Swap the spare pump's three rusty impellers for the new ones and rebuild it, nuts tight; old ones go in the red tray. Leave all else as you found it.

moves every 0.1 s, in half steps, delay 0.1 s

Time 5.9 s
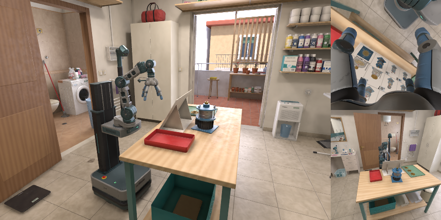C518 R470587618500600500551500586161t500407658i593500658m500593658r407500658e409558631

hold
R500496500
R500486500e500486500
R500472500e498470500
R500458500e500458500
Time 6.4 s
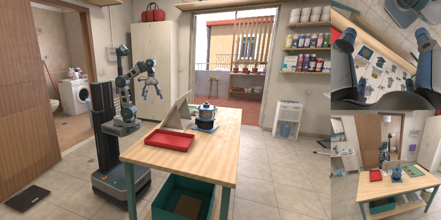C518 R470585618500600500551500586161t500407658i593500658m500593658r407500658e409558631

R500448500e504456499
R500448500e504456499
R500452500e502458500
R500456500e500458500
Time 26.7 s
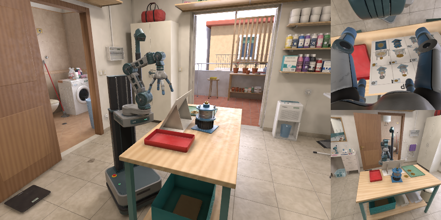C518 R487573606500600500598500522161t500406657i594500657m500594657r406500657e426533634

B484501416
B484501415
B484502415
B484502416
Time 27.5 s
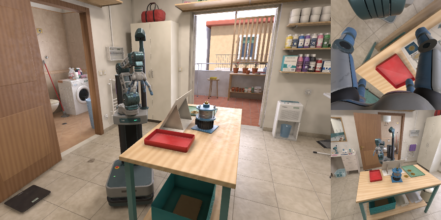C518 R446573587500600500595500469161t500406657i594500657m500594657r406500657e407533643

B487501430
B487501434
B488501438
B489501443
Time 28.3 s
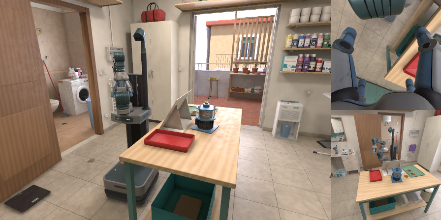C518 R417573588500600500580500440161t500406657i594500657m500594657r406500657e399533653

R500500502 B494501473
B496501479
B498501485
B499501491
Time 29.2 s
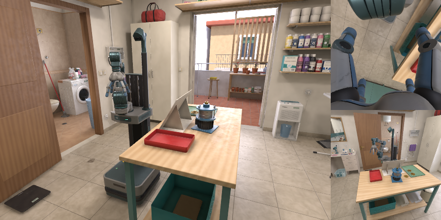C518 R410573589500600500574500433161t500406657i594500657m500594657r406500657e398533656

B509500500
B516500499
B522500498
B529500497
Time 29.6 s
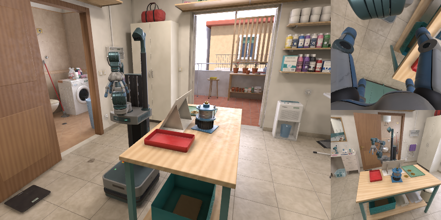C518 R408573585500600500575500433161t500406657i594500657m500594657r406500657e396533653

B535500497
B541500496
B547499497
B552499497
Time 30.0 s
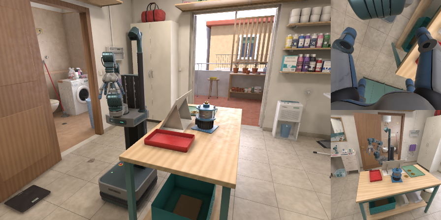C518 R402573570500600500574500433161t500406657i594500657m500594657r406500657e391533639

B556499499
B560499500
B564500501
B567500501
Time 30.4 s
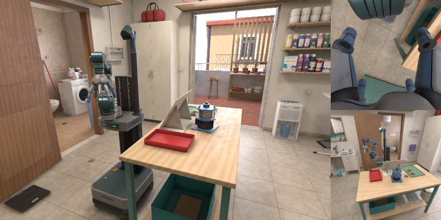C518 R392573547500600500574500433161t500406657i594500657m500594657r406500657e381533617

B569500500
B570499500
B572500501
B572500502
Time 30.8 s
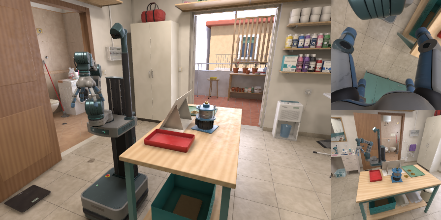C518 R380573518500600500574500433161t500406657i594500657m500594657r406500657e369533589

B572500501
B571500500
B569500501
B566500501
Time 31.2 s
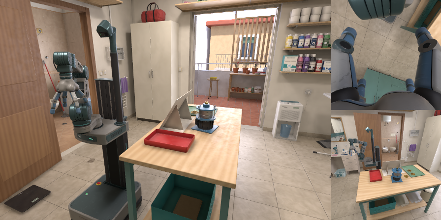C518 R368573489500600500574500433161t500406657i594500657m500594657r406500657e357533560

B564500500
B560500500
B556500500
B552500501
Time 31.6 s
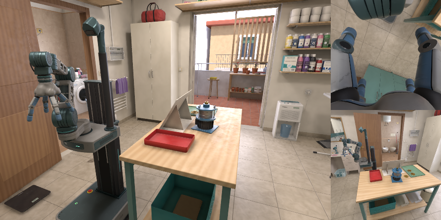C518 R357574464500600500574500433161t500406657i594500657m500594657r406500657e346533534

B547500501
B541500500
B535500500
B529500500
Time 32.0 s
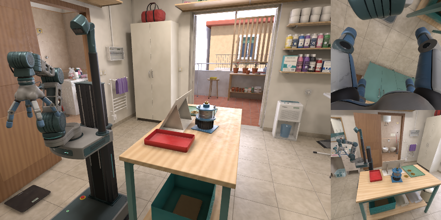C518 R350573445500600500574500433161t500406657i594500657m500594657r406500657e338533514

B522500500
B515500500
B509500500
B504500502
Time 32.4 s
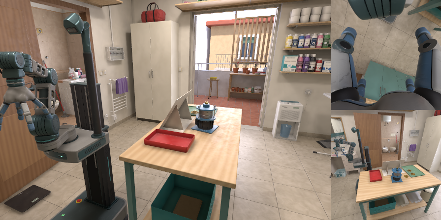C518 R346573437500600500574500433161t500406657i594500657m500594657r406500657e334533505

B503500506
B507500512
B512500520
B517500526
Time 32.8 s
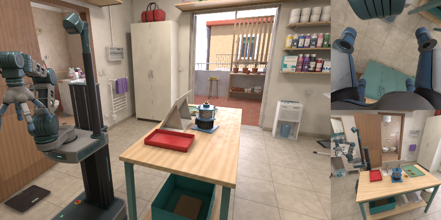C518 R348573435500600500576500435161t500406657i594500657m500594657r406500657e334533503

B521500532
B525501538
R502500500 B530501545
R502500500 B534501550
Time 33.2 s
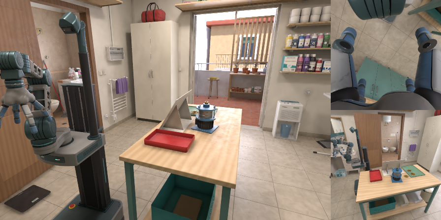C518 R354573427500600500582500443161t500406657i594500657m500594657r406500657e333533493

B537502555
B540502561
B543502564
B546503568
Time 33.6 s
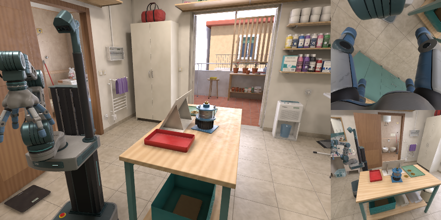C518 R369573413500600500592500461161t500406657i594500657m500594657r406500657e336533472

B549503573
B551503575
R502500500 B553504578
B554504582
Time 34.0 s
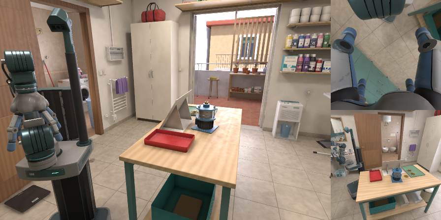C518 R389573400500600500599500483161t500406657i594500657m500594657r406500657e343533451

B555504581
B556504582
B556505584
B556505584
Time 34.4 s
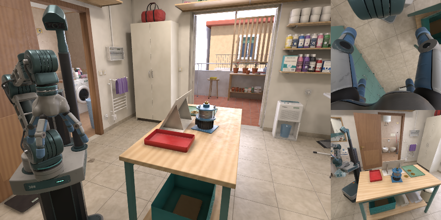C518 R411573393500600500600500505161t500406657i594500657m500594657r406500657e353533434

R500500502 B556505581
B555504579
B554504578
B552504577
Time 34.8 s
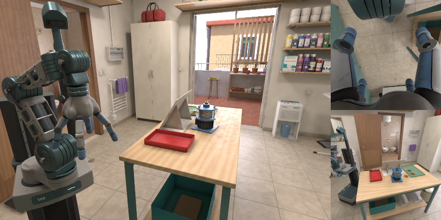C518 R436573391500600500595500530161t500406657i594500657m500594657r406500657e370533416

B550504575
B548504570
B546504566
B543503561
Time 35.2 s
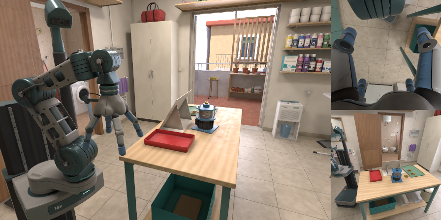C518 R459573395500600500586500551161t500406657i594500657m500594657r406500657e389533404

B539503556
B536503552
B533502547
B528502540
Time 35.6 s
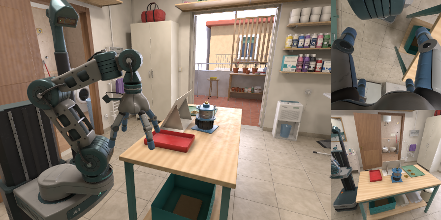C518 R476573401500600500576500565161t500406657i594500657m500594657r406500657e407533398

R500500498 B524502535
B520501529
B516501521
B511501516
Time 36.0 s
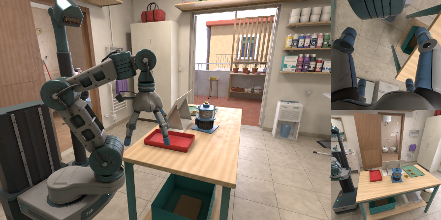C518 R487574406500600500568500573161t500406657i594500657m500594657r406500657e419533395

R498500498 B507501510
hold
hold
hold
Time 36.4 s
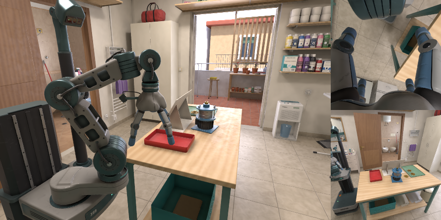C518 R488574407500600500567500574161t500406657i594500657m500594657r406500657e421533395

hold
hold
hold
hold
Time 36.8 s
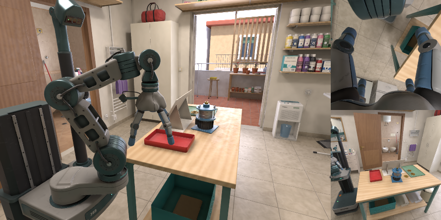C518 R488574407500600500567500574161t500406657i594500657m500594657r406500657e421533395

hold
B500500500
B502500500
B507500500
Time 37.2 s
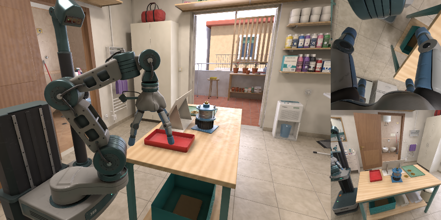C518 R488574407500600500567500574161t500406657i594500657m500594657r406500657e421533395

B513500499
B520500496
B527500495
B533499493
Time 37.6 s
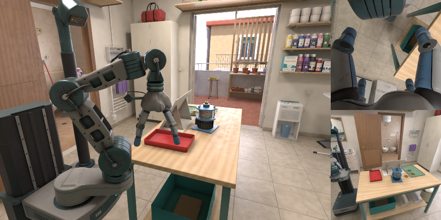C518 R494573406500600500566500575161t500406657i594500657m500594657r406500657e426533393

B539499493
B545499494
B550499496
B554499496
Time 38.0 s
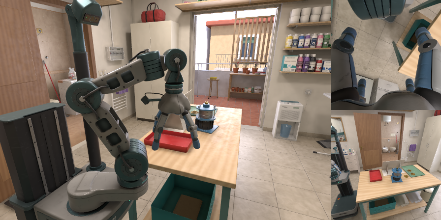C518 R511573398500600500566500575161t500406657i594500657m500594657r406500657e442533387

B559499497
B563499497
B566498498
B568498499
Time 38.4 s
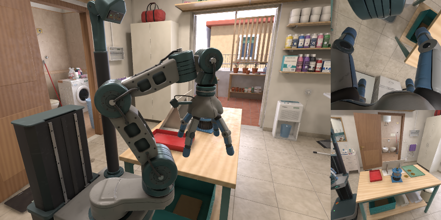C518 R536574388500600500567500575161t500406657i594500657m500594657r406500657e465533377

B570499501
B571499503
B572499502
B572499502
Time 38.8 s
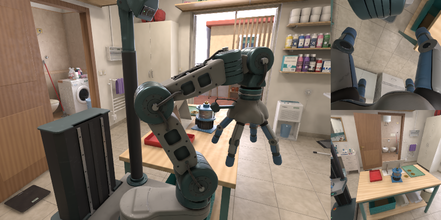C518 R564574376500600500567500574161t500406657i594500657m500594657r406500657e493533365

B571499503
B570500503
B568500503
B566500501
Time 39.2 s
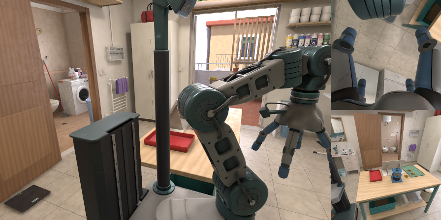C518 R593574364500600500567500575161t500406657i594500657m500594657r406500657e522533353

B563499500
B559499500
B554500502
B549500503
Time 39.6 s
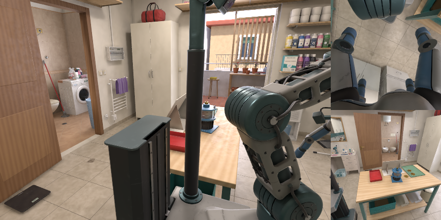C518 R621574352500600500567500575161t500406657i594500657m500594657r406500657e553533340

B545500501
B539500500
B533500500
B527500500
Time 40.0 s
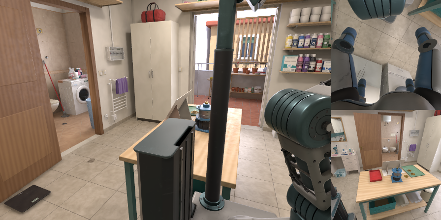C518 R635574346500600500566500575161t500406657i594500657m500594657r406500657e567533335

B520500500
B513500500
B507500499
B503500501
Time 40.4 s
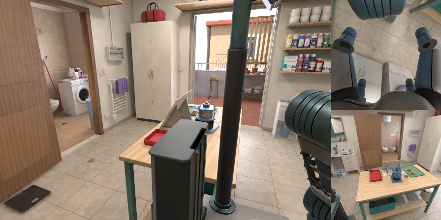C518 R643574344500600500566500575161t500406657i594500657m500594657r406500657e575533331

B504500506
B508500513
B513500520
B517500527
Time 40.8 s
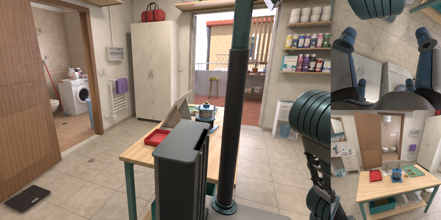C518 R645573345500600500564500577161t500406657i594500657m500594657r406500657e578533331

B521500534
R500500502 B525501541
B529501547
B533501551
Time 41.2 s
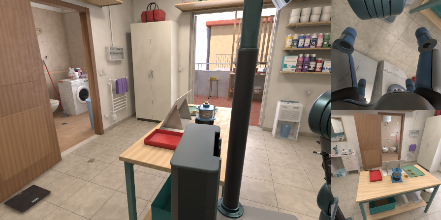C518 R653573352500600500556500583161t500406657i594500657m500594657r406500657e587533330

B536502556
B539502563
B542503567
B545503570
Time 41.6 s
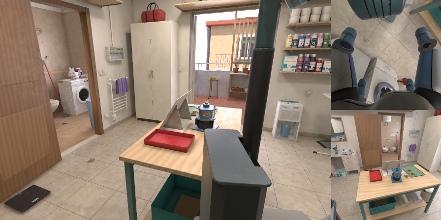C518 R665573365500600500541500591161t500406657i594500657m500594657r406500657e603533332

B547503574
B549504576
B551504580
B552504580
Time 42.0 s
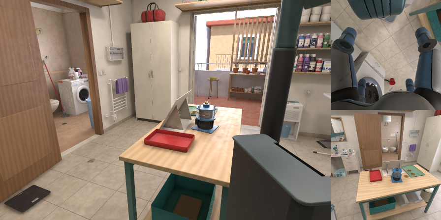C518 R676573384500600500519500598161t500406657i594500657m500594657r406500657e623533338

B553504581
R498500500 B554505583
B554505584
B554505582
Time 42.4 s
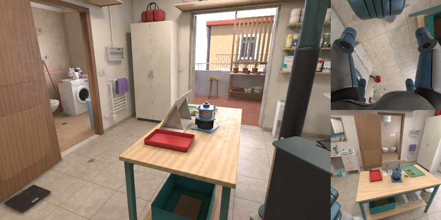C518 R683574409500600500493500600161t500406657i594500657m500594657r406500657e643533350

B554505580
B553505580
B552505578
B551504576
